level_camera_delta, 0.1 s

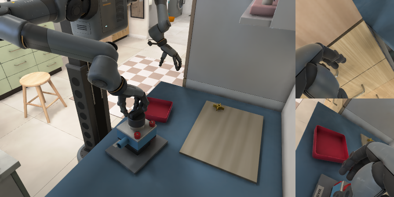R -57 452 593, 0 100 0, 75 0 66, 31, tips 17 23 124, 26 71 125, 6 71 125, -15 71 121. L 137 533 1154, 1 100 0, -90 1 44, 96, tips 17 13 122, 29 -106 123, 6 -107 125, -18 -107 121. Camera 580, 0 56 83, 100 -1 0

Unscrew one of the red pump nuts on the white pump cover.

R522500500500501500499t500500500i500500500m500499500r500500500 L501500499500500500500
